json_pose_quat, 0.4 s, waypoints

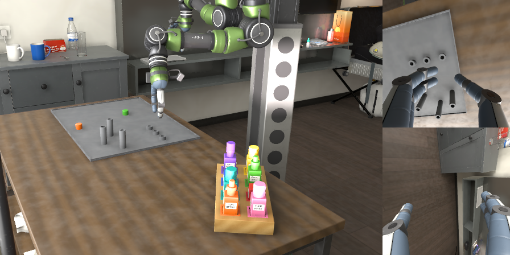R 225 -540 225, 26 -58 -77, 31 -71 63, 126, tips 0 -75 146, 12 74 147, -12 74 147. L 364 296 119, 0 -6 -100, -9 99 -6, 31, tips 0 25 145, 12 -24 146, -12 -23 147. Base. Camera 431 1627 574, -12 -92 -36, -99 12 2
{"right": {"position": [0.225, -0.540, 0.225], "rotation": [0.329, 0.921, 0.196, 0.071], "gripper": 0.126, "thumb": [0.000, -0.075, 0.146], "index": [0.012, 0.074, 0.147], "middle": [-0.012, 0.074, 0.147]}, "left": {"position": [0.364, 0.296, 0.119], "rotation": [0.000, 0.046, -0.998, 0.032], "gripper": 0.031, "thumb": [0.000, 0.025, 0.145], "index": [0.012, -0.024, 0.146], "middle": [-0.012, -0.023, 0.147]}, "base": [0.000, 0.000, 0.000]}

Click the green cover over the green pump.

{"left": {"position": [0.435, 0.142, 0.095], "rotation": [0.001, 0.064, -0.998, 0.030], "gripper": 0.032, "middle": [-0.012, -0.024, 0.147]}}
